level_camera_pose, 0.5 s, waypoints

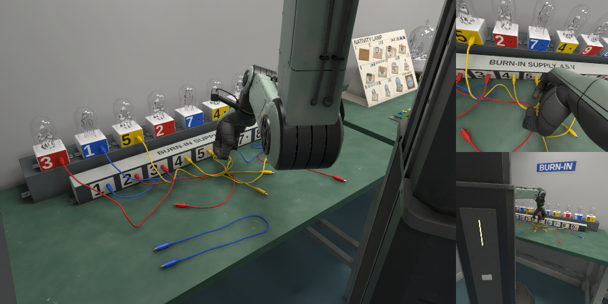R -24 487 788, -26 91 -32, -18 28 94, 12, tips 22 34 129, 23 78 131, 8 52 90, -13 48 79. Base. Camera 554, 0 51 86, 100 0 0
R494622447474591468482528594012t500500500i500500500m500500500r500500500 B500500500

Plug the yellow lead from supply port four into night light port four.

R502622445497591459427526563013t500499500
